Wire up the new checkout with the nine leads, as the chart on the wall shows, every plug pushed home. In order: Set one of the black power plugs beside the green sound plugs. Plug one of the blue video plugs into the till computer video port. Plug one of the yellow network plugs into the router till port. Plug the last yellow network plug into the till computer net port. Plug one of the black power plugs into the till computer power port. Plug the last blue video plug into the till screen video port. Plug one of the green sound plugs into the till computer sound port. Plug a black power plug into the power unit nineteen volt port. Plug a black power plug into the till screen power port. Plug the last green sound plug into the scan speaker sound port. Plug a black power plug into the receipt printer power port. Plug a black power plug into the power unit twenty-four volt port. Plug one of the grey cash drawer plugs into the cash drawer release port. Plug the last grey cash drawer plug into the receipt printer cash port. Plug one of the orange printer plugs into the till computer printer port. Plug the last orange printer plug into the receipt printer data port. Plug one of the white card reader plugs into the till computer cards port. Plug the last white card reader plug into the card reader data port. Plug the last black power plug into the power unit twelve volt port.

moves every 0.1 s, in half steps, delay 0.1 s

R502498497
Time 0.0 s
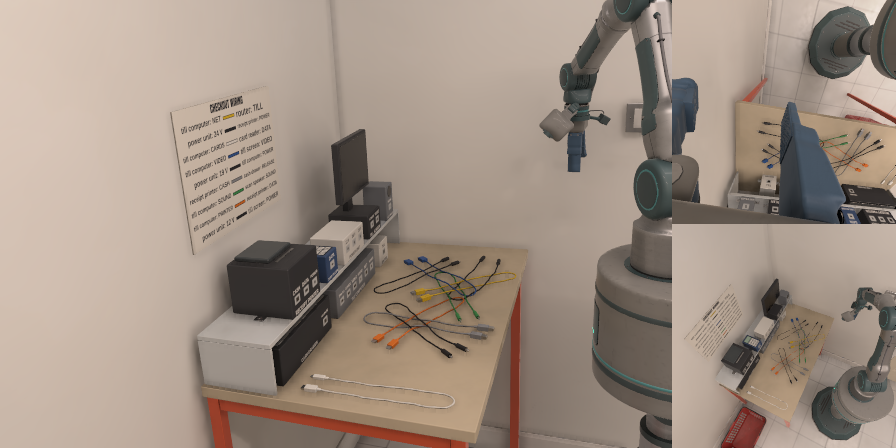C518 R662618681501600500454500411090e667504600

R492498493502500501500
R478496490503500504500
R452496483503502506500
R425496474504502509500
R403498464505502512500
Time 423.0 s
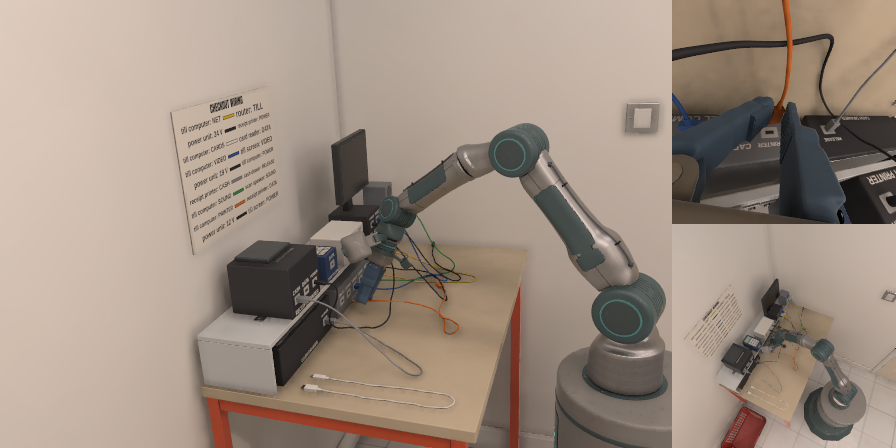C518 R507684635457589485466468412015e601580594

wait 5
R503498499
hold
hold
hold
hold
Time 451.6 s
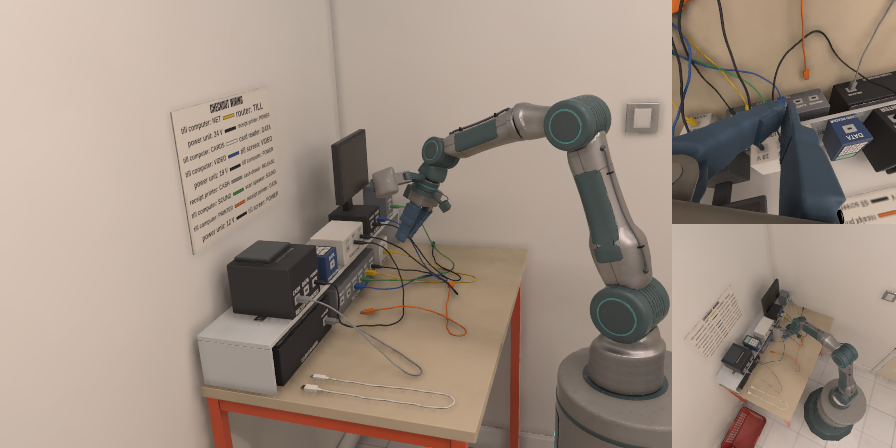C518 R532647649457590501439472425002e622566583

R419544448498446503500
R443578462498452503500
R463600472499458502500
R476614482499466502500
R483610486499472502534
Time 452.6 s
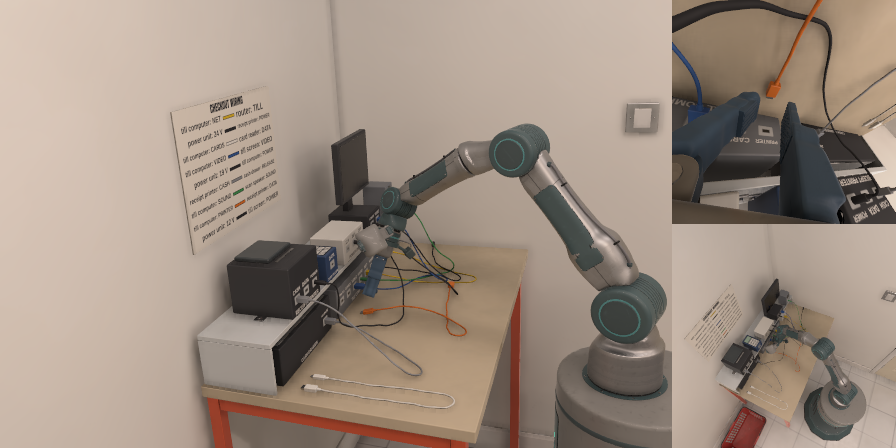C518 R512681637463590477489471405036e602580597

hold
hold
hold
R502506497499502493491
R505516496500504484500
R506532494500508475500
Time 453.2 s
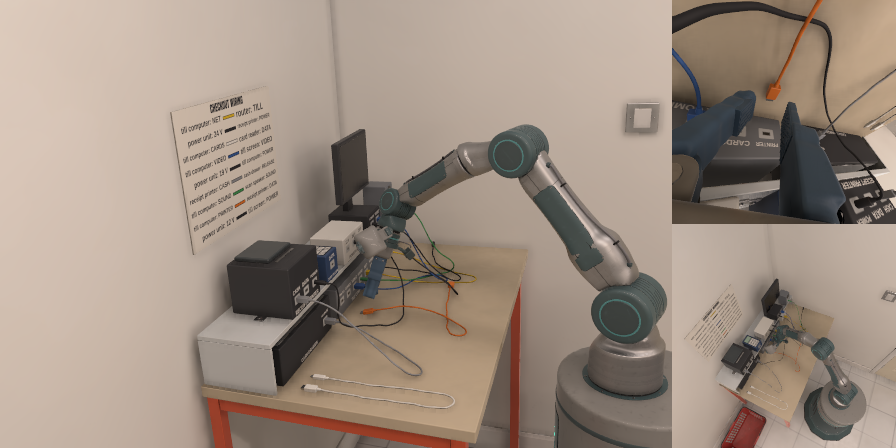C518 R513683637467592477486471405027e600582597

R507542492499510470500
R504542493498508474500
R503534495500506484500
R504524497
R504518497
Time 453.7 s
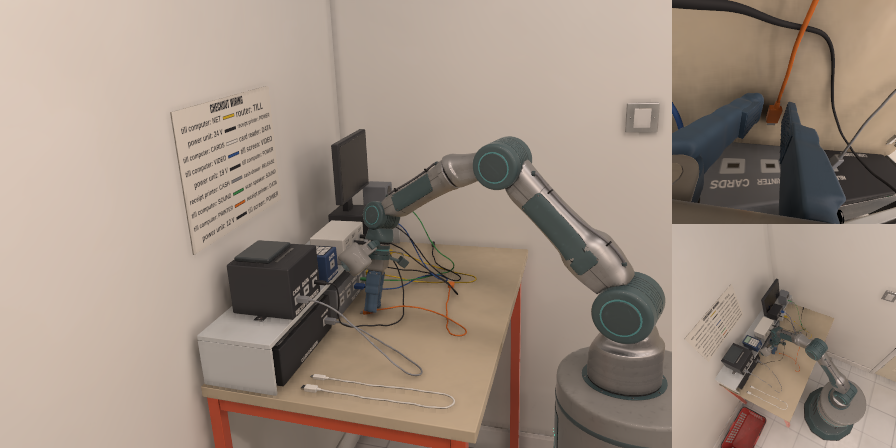C518 R514694636483596478475474407027e593588599

R501514498500500500500
R501508498
hold
hold
R500508496
R500508496497500501474
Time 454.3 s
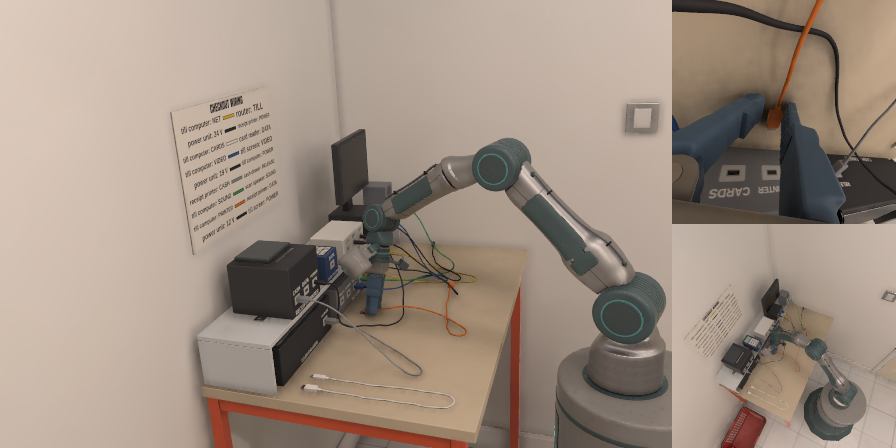C518 R514694636483596479474475407026e592588599

hold
hold
hold
hold
hold
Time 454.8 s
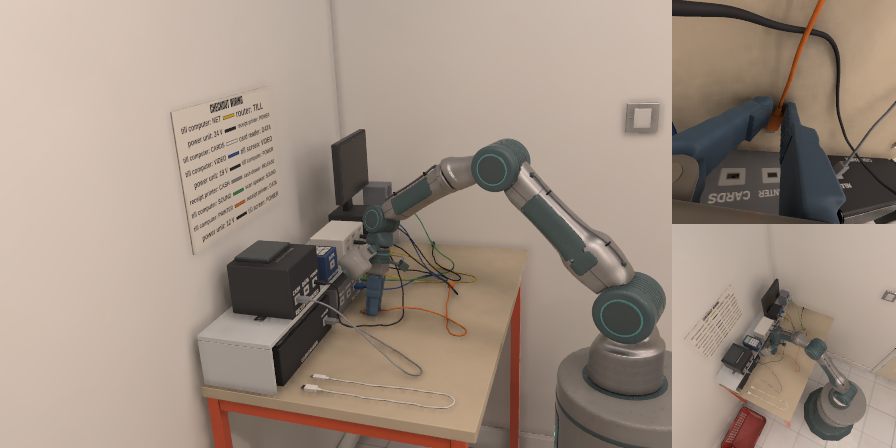C518 R514695636483596478474474407016e592589600

R499494497
R499486497
R496472495502502505500
R490464492503506511500
R483466490504512518500
R476472489503514523500
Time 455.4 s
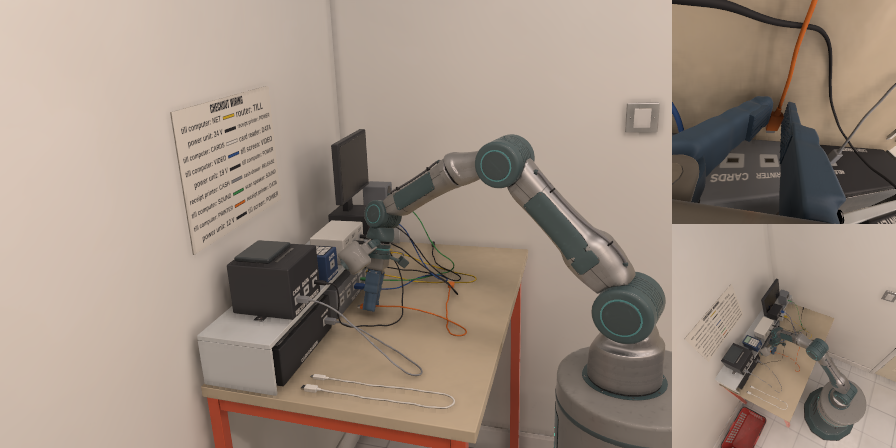C518 R511689635475595480472473408016e595585597

R478480490503512520500
R486488492503510515500
R493494496
hold
hold
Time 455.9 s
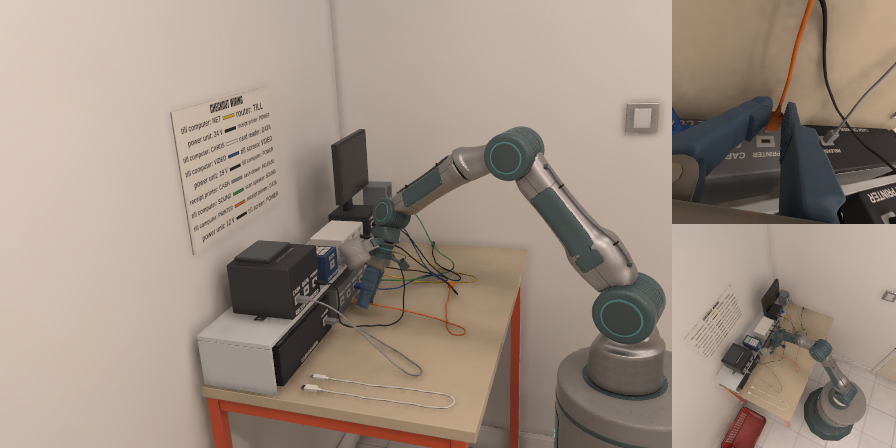C518 R508687634464592484469472409016e598581594

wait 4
R503498499
hold
hold
hold
R497496501
R491496504
R483498506
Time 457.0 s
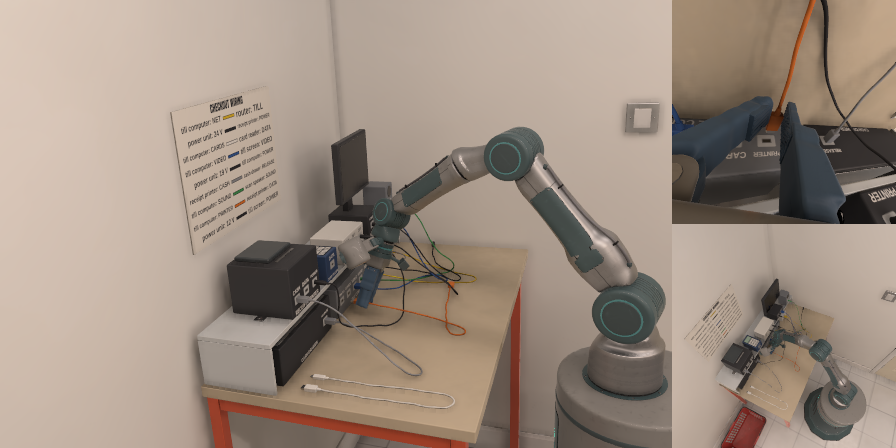C518 R507687634464592484469472409016e598582595

R477500508
R477500508
R484500505502498501500
R489500503
R493500501
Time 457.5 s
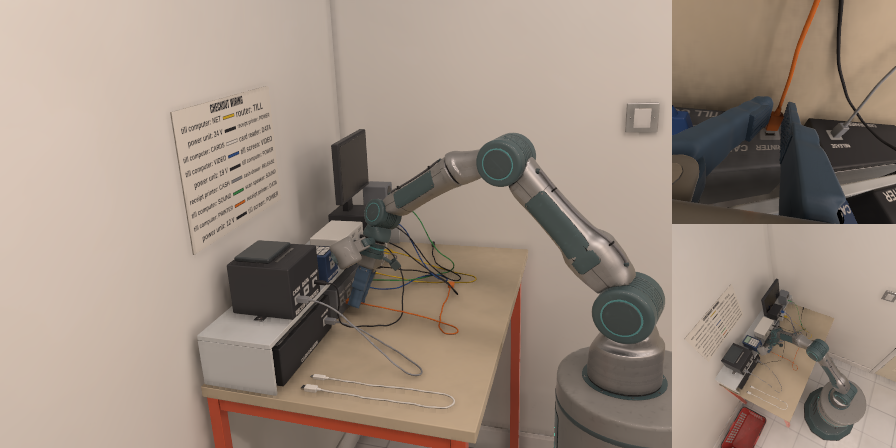C518 R502687636464592484469472409016e594585596

R496500500
R496500500
R496500500
R496500500
hold
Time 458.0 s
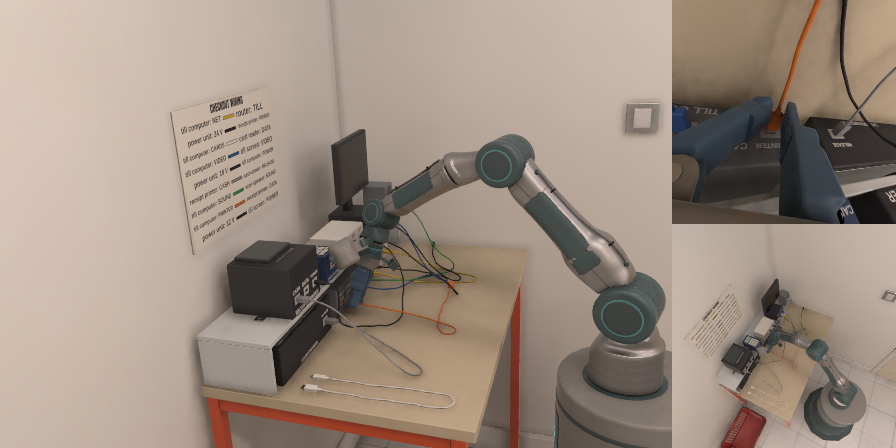C518 R501688636464592484470472409016e593586597

R497500501
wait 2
R495498502497500501500
R495498502495500502500
R493498501494500503500
R492496502495500504500
hold
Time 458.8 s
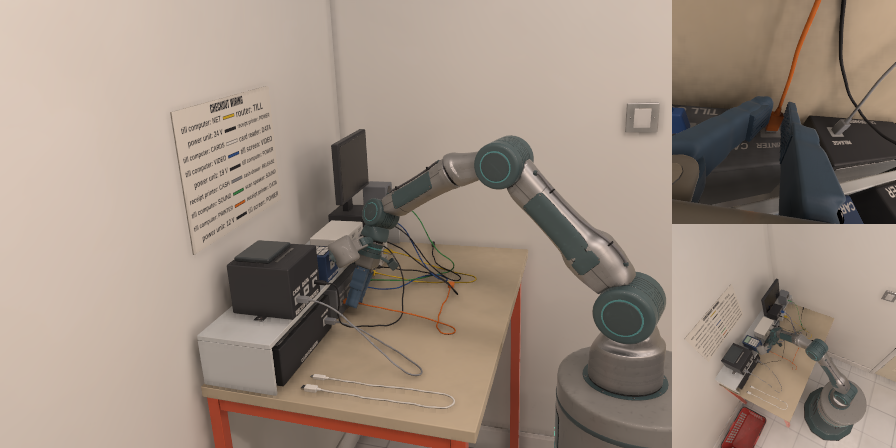C518 R501687636463591480470468410015e593587598

hold
R492496502496500503500
R492496502495500504500
R493496501493500505500
R493496501490500506500
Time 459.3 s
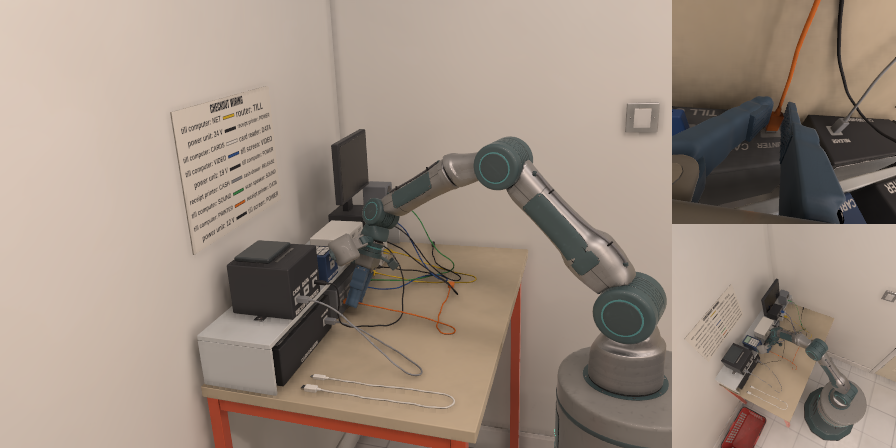C518 R501687636463590478470466411015e593588599

R493496501490500506500
hold
R495498502
hold
hold
hold
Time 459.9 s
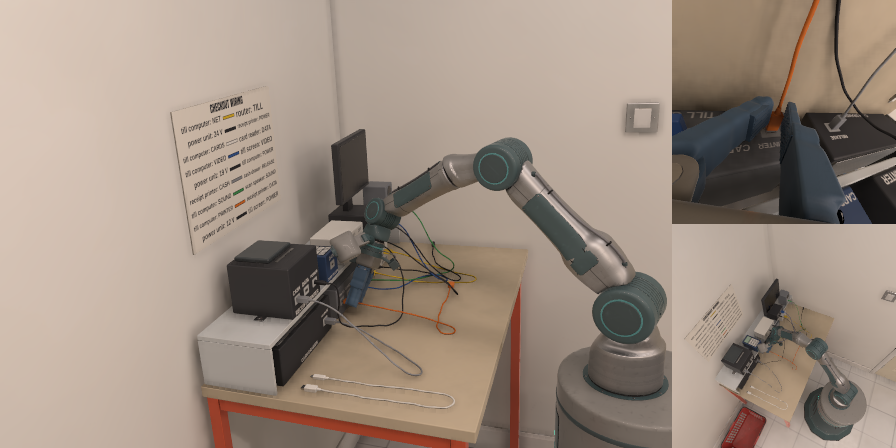C518 R501687636461588474471461412015e593588600

R495498502502500501500
R495500502507500499500
R495500502513500498500
R495500502515502497500
R496500503516500495500
R496500503516500495500
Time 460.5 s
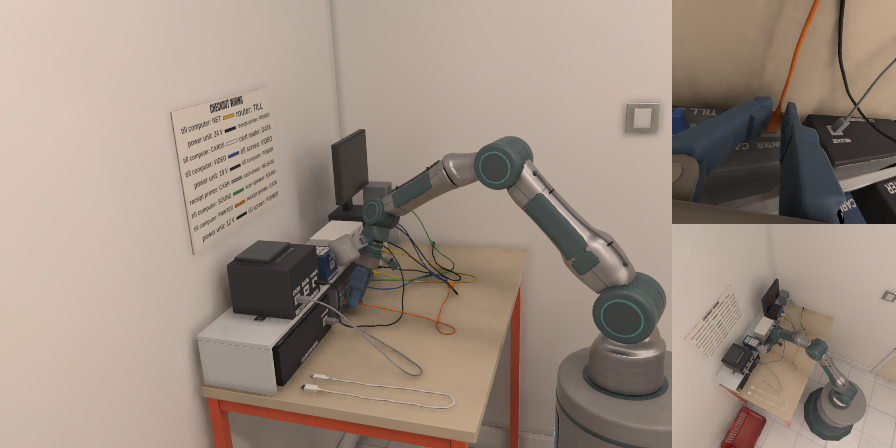C518 R501687637464592483469472409016e593586597

R496500503515500497500
R495500502513500498500
hold
R495500502504500500500
hold
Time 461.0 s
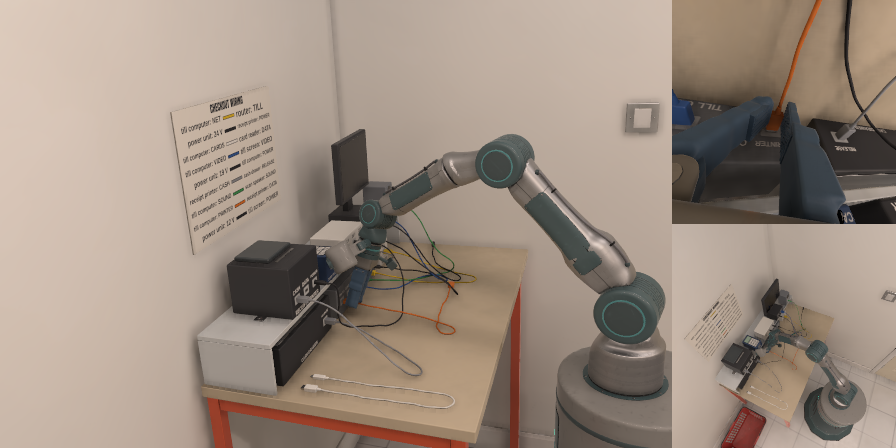C518 R501688637467594490469479407015e593585595

hold
R498500499
R501500498
R506500497495500502500
R507500495489500503500
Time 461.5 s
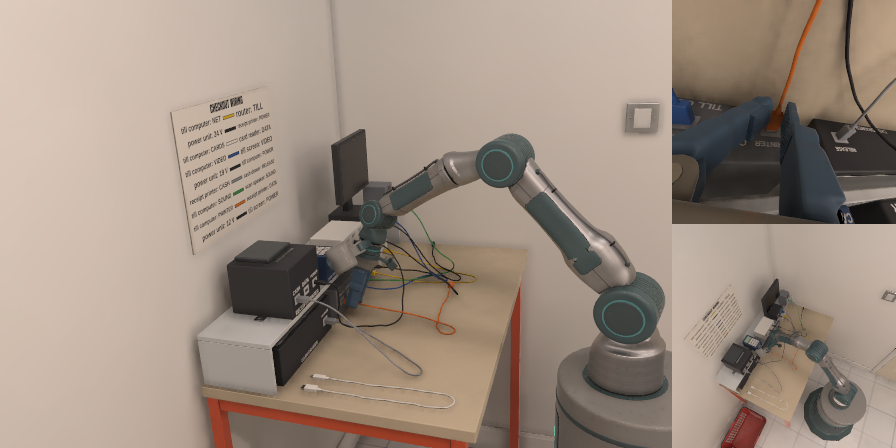C518 R501688637466593490469479407015e593585595

R507500495488500505500
R505500496490500501500
R502500497
R498500499
hold
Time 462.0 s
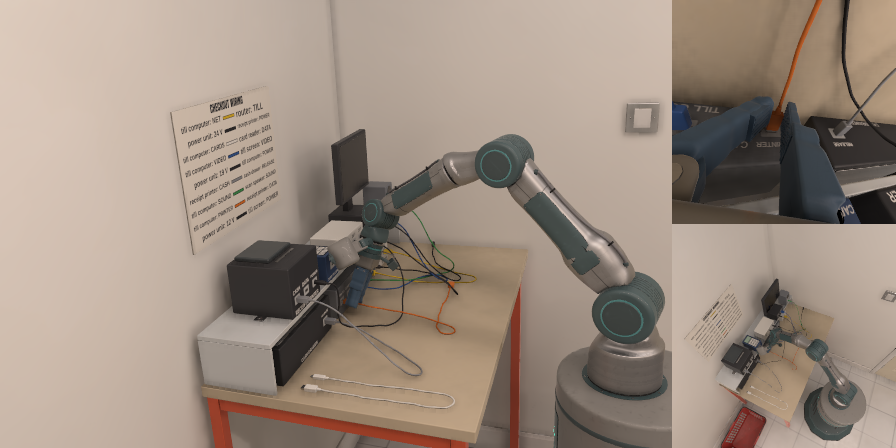C518 R501687637464592484470472409015e593586597

R496502500
hold
hold
R496500500496500503500
R493500501494500503500
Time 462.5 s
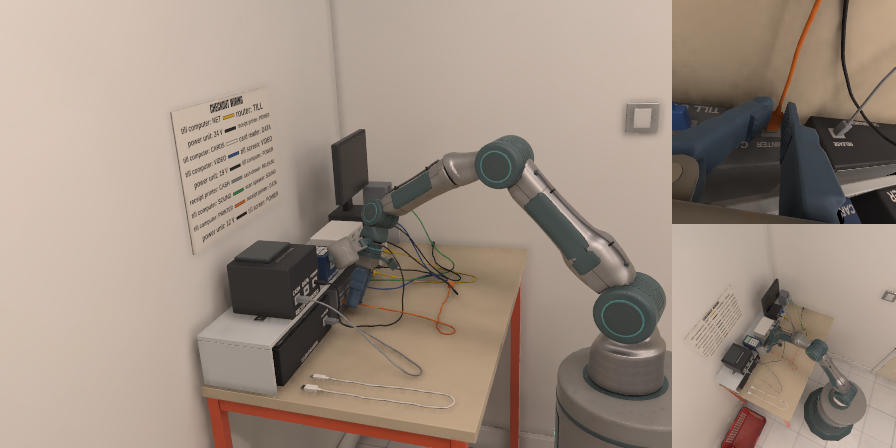C518 R501687637464592484470472409015e593586597

R492498502494500503500
R492498502494500503500
hold
hold
R495498502
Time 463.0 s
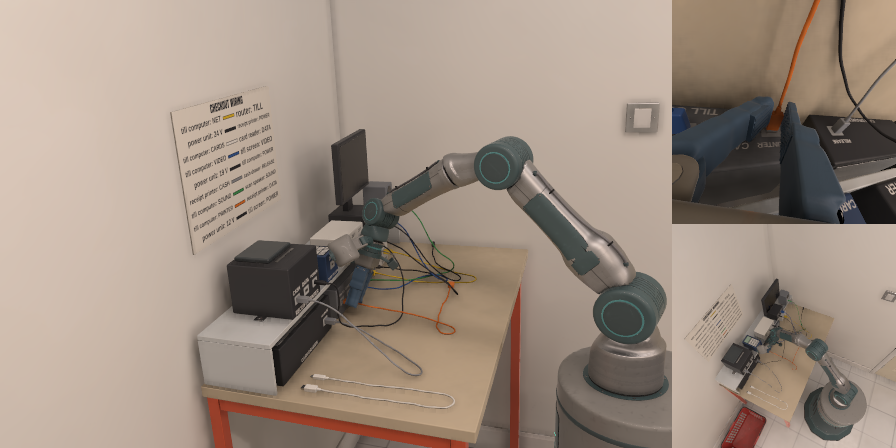C518 R501687637463591480470468410015e593587598

R497498501
R504498497502500501500
R507498495504500500500
R507498495505500498500
R505498496
R502498497501500498500
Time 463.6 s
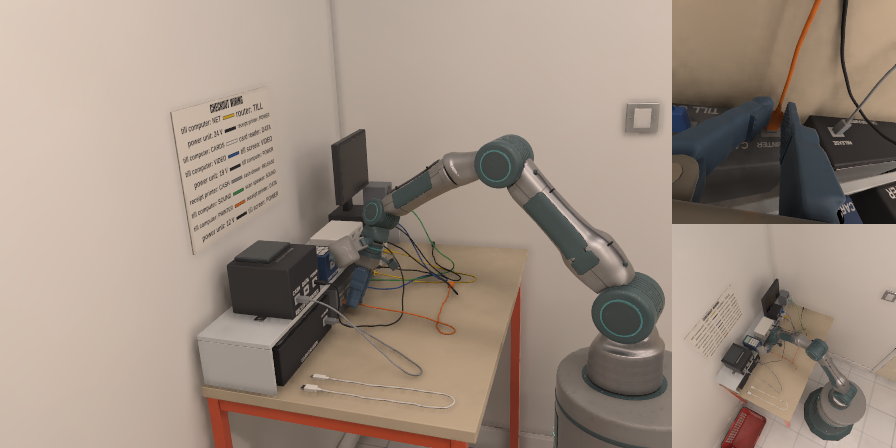C518 R501687637464592483470471409015e594586597

R498498499
hold
R496498500
hold
hold
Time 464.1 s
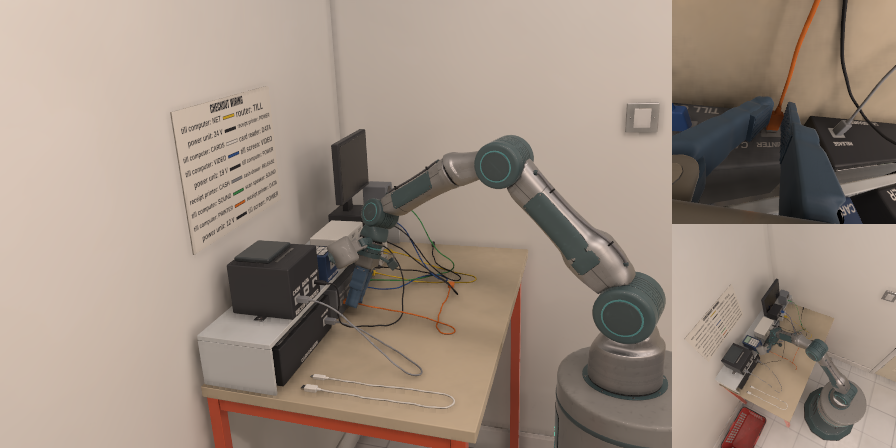C518 R501687637464592483469472409015e593586597

R495498502498500503500
R493496501495500504500
R492496502494500503500
hold
R491496504498500503500
hold
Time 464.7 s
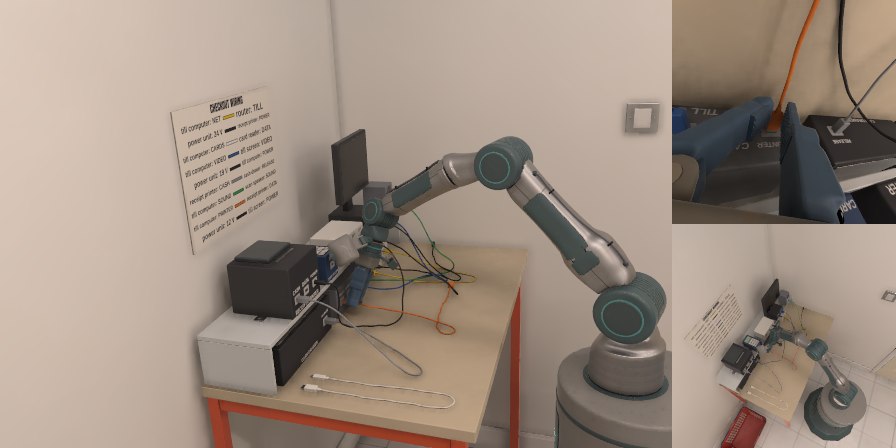C518 R501687637464591480470468410015e593587598

hold
R495498502
R497498501
R502498497502500501500
R506500494504500500500
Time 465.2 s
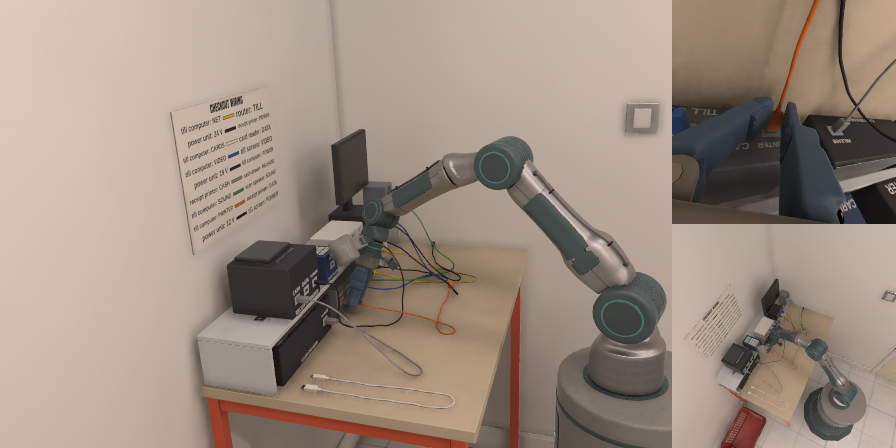C518 R501687637463591480470468410015e593587598

R506500494504500500500
R504502493504500497500
R501500494
R498500495
R496502495
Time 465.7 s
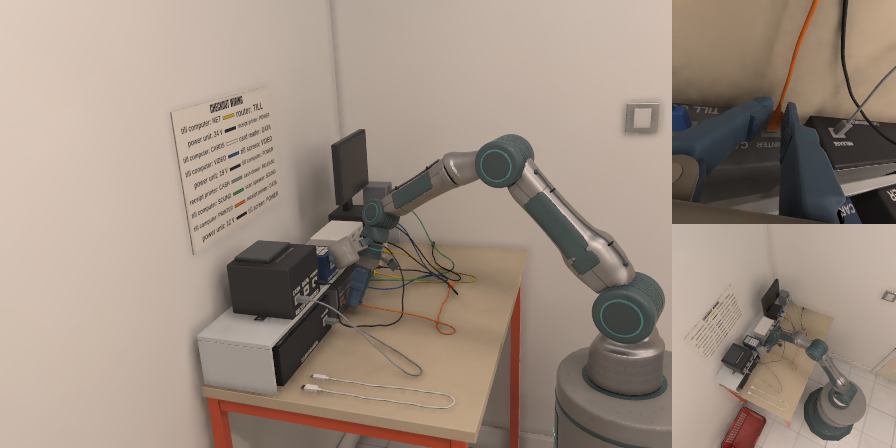C518 R501687637464592484469472409015e593586597

R495502497
hold
hold
R494500499499500502500
R494500499496500503500
R493498501494498503500
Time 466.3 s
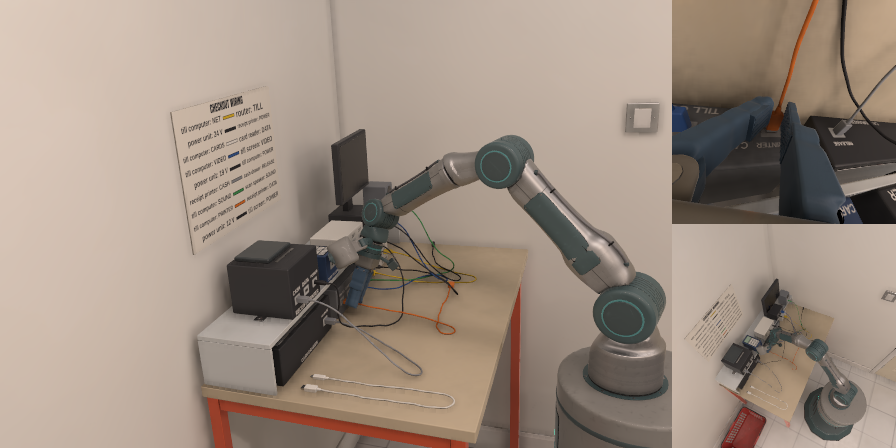C518 R501687637463591483469470410015e593586597

R490498501494498503500
R490498501
hold
R490498501
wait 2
R493498501
R497498498
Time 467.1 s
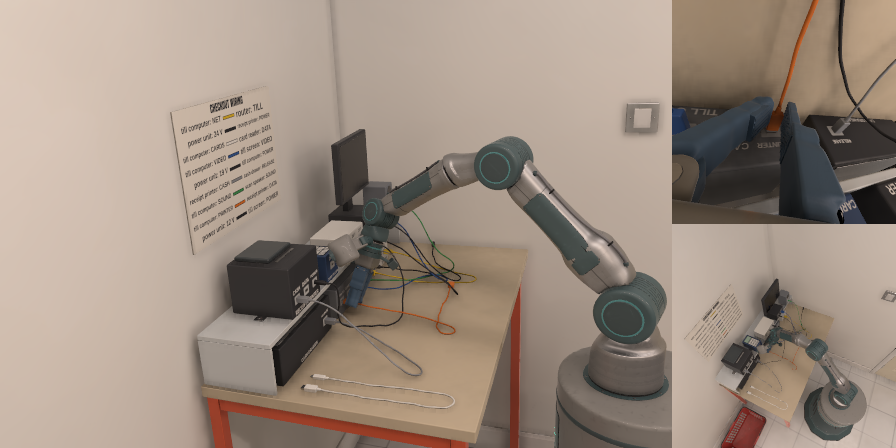C518 R501687637463591480470468410015e593587598

R502500497502500501500
R507502495
R506504497504500500500
R506504497505500498500
R501504498
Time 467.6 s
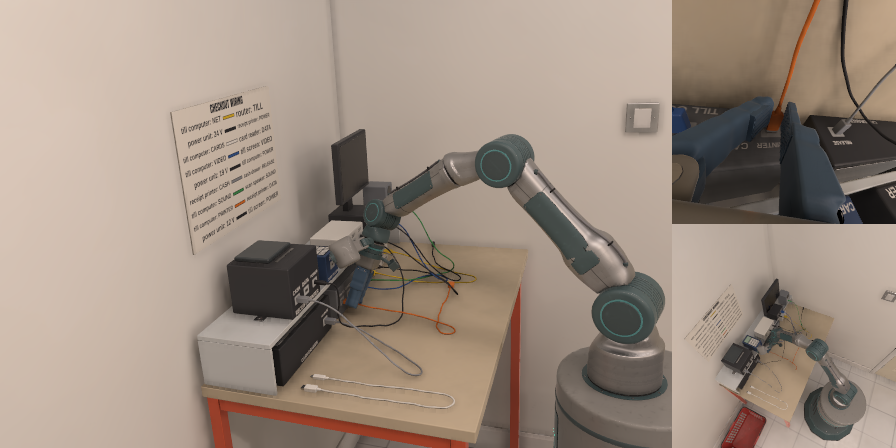C518 R501688637462591484470472409015e594585597

R498504499
hold
R497504501
hold
hold
R495502502498500499500
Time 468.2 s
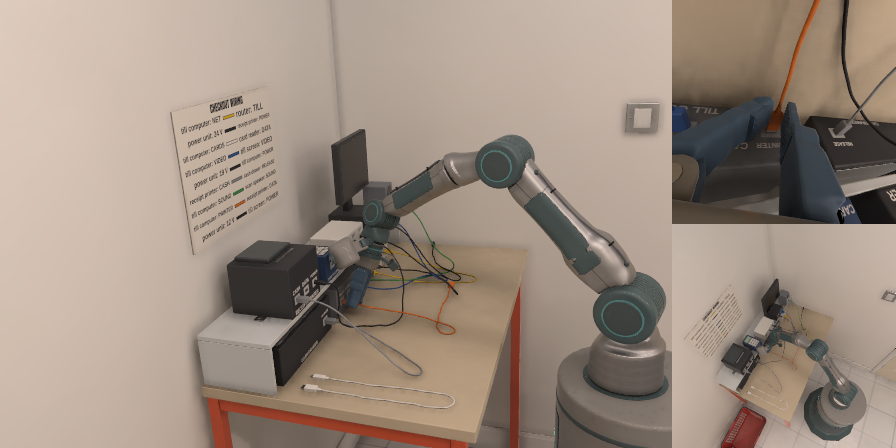C518 R501688637463591484470471409015e593586597

R495502502496500500500
R492500502493500501500
R491500504494500503500
R491500504496500503500
hold
